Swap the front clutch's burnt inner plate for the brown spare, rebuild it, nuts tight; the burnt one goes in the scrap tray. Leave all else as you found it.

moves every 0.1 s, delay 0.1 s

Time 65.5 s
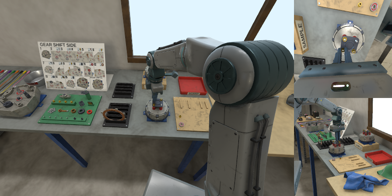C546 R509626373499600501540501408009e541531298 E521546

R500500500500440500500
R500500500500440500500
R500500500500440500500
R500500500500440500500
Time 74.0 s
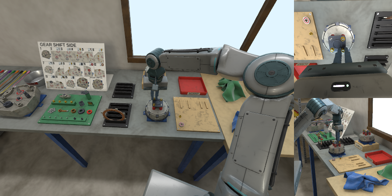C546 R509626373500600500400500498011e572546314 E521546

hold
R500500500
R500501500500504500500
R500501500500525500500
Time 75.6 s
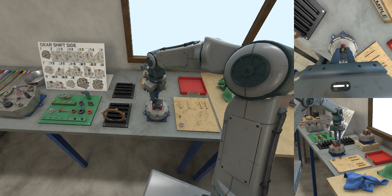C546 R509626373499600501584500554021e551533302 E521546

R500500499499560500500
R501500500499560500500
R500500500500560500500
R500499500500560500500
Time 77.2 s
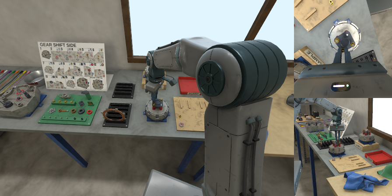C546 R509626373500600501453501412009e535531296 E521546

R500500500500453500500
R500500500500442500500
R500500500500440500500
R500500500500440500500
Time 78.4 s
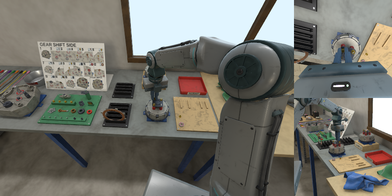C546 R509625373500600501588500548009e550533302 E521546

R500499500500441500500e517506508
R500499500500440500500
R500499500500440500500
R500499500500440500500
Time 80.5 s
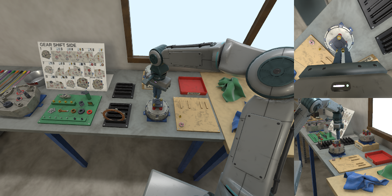C546 R516622373499600501428499569009e568538304 E521546

R539500500500550499500
R540500500500552499500
R539502499500552500500
R535506499499552500500
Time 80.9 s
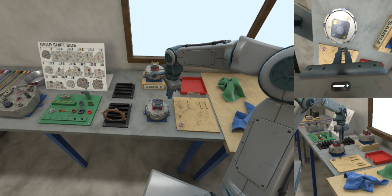C546 R533622373500600501494499600009e567532297 E521546

R530511500499551500500e500498495
R523517500500551500500e499500500
R518523500500552499500
R510530500500552499500
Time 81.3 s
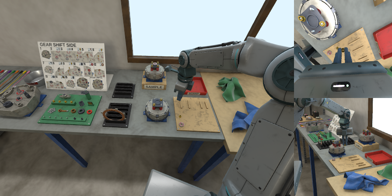C546 R545628373500600500565500576009e566532296 E521546

R504536500500551500500
R502536499500548500500
R501534499500542500500
R499527500500527500500
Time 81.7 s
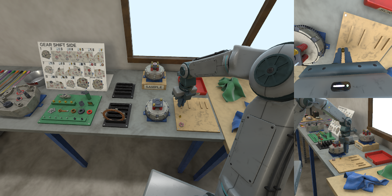C546 R547643372500600500599500513009e563535303 E521546

R499518500500511500500
R500509500500503500500
hold
hold
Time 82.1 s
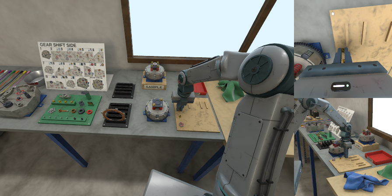C546 R547649373500600500600500495009e562536305 E521546

R500501500
R500500500500500500512
hold
hold
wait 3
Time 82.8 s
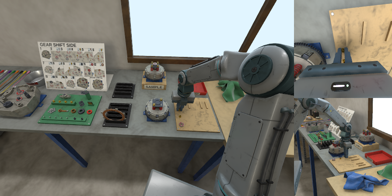C546 R547649373500600500600500495010e562536305 E521546

hold
hold
R500498500
R500491500500503500500
R501481500500509500500
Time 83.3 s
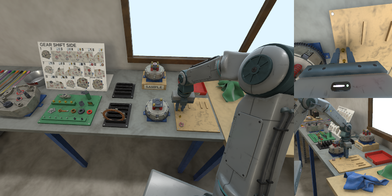C546 R547648372500600500600500494021e562536304 E521546

R501470500500524499500
R499463499500539500500
R496461500500547500500
R493464500500550500500
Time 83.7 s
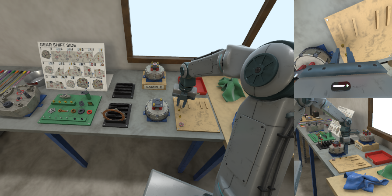C546 R546635372500600500589500454021e556530297 E521546

R485472500500551500500
R477479500500550500500e486496493
R469487500500550500500e486498498
R464494500500550500500
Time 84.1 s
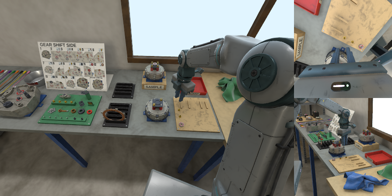C546 R539623373500600500534501406021e550528293 E521546

R460498500500549500500
R461500500500546500500
R470501500500535500500
R480501500500523500500
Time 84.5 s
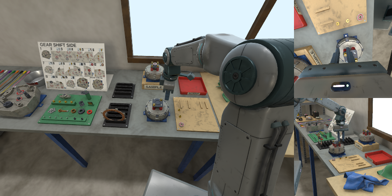C546 R522623372500600500466500406021e542529294 E521546

R491500500500512500500
hold
hold
R500506500501503500500
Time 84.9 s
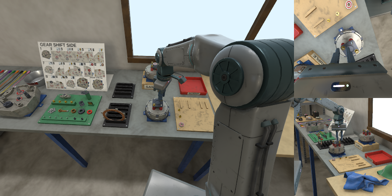C546 R519623372500600500452500412021e541529294 E521546

R500512500501505500500
R500509500500504500500
hold
R500500499
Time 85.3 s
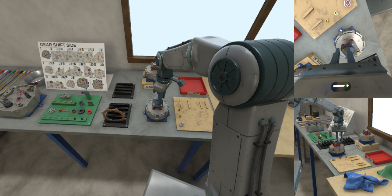C546 R519626373500600501447501415021e540529295 E521546

R500500499500500500479
hold
hold
hold
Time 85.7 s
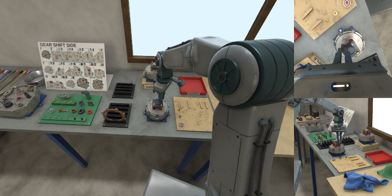C546 R519626372500600501447501415009e540529295 E521546

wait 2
R500500500500475500500
R500500500500450500500
R500500500500440500500
R500500500500440500500
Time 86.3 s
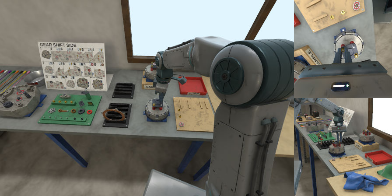C546 R519626372500600501491501400009e543530296 E521546

R500500500500440500500
R500500500500440500500
R500500500500440500500e514503504
R500500500500440500500
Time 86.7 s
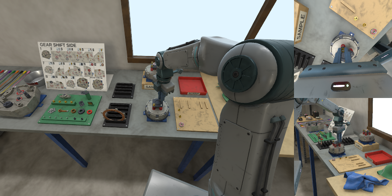C546 R519626372500600501572501431009e548530297 E521546

R500500500500440500500
R500500500500440500500
R500500500500440500500
R500500500500440500500
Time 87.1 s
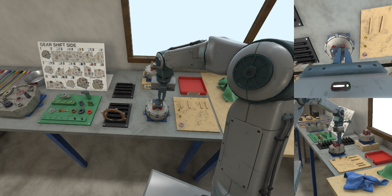C546 R519626372500600501599500513009e553531299 E521546

R500500500500440500500e517505506
R500500500501440500500
R501501500501440500500
R500501500500440500500
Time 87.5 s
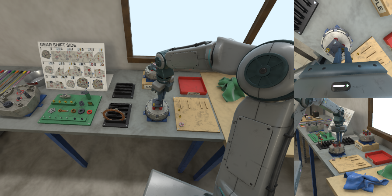C546 R519626372500600501552499585009e560534301 E521546

R500501500500440500500
R500501500500440500500e520510509
R500501500500440500500
R500501500500440500500
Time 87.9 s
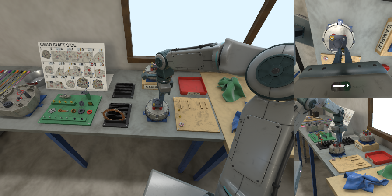C546 R519626372500600501466499594009e568538305 E521546

R500501500501440500500
R500501500501441500500e521516510
R500501500500448500500
R500501500500458500500
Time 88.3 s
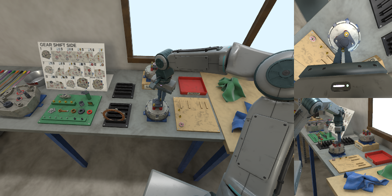C546 R519626372500600501406499534009e576544309 E521546

R500501500500476500500
R500501500500491500500
hold
hold
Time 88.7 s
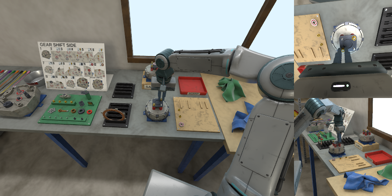C546 R519626372500600501400500504009e578546310 E521546

R500501500500501500512
hold
hold
hold
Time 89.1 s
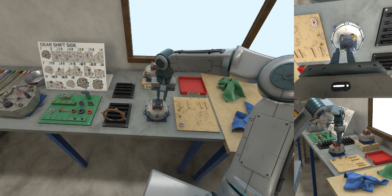C546 R519626372500600501400500505021e578546310 E521546

R500499500500504500500
R500499500500525500500
R500500500500547500500
R500500500500558500500
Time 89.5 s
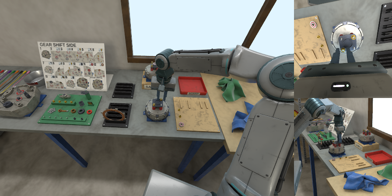C546 R519626372500600501404500530021e574542308 E521546

R500500500500560501500
R501499500500560501500e483488491
R501499500500560500500
R500500500499560500500
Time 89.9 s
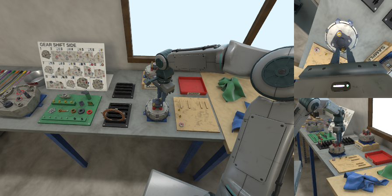C546 R519626372499600501463499593021e566537304 E521546

R499500500500560500500
R500500500500560500500
R501500499500560500500
R500500500500560501500
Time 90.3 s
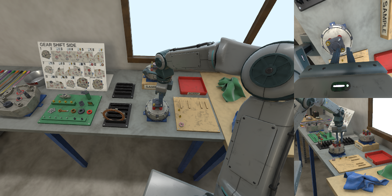C546 R519626372500600501549499587021e558533301 E521546

R500500500500560501500e488496496
R500500500499560500500
R501500500499560500500
R500499500500560500500
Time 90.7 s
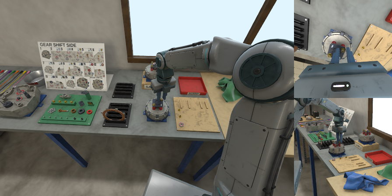C546 R519626372500600500599500516021e552531299 E521546

R500499500500560500500
R500500500500560500500
R500501500500560500500
R500500499500560501500
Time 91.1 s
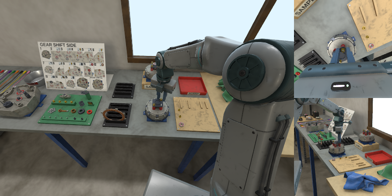C546 R519626372500600501574501433021e546530297 E521546

R500499500500560501500
R500500500500560500500
R500500500500558500500e493500498
R500500500500552500500
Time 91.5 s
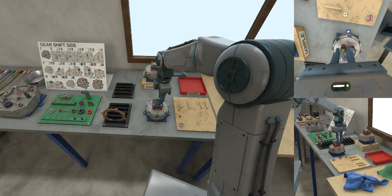C546 R519626372500600501495501400021e542529295 E521546

R501500500500544500479
R500500500500526500500
R500500501500509500500
hold
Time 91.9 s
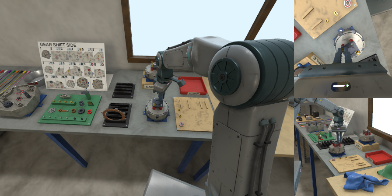C546 R519626372500600501446501416009e540529295 E521546

R500500501500496500500
R500500501500475500500
R500500500500452500500
R500500500500441500500
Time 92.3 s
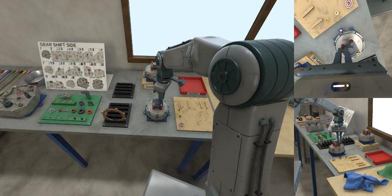C546 R519626372500600501467501406009e542529296 E521546

R500500500500439500500
R500500500500439500500
R500500500500440500500
R500500500501440500500
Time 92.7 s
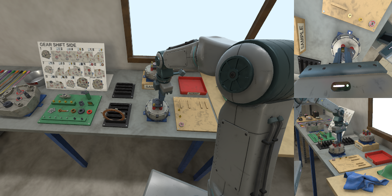C546 R519626372500600501554501416009e546530297 E521546

R500500500500440500500e515502504
R500500500500440500500
R500500500500440500500
R500500500500440500500
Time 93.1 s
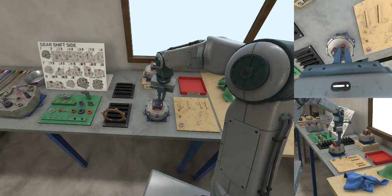C546 R519626372500600501599500489009e552531299 E521546

R500500500500440500500
R501500500500440500500
R501500500500440500500
R501500500501440500500e518506506
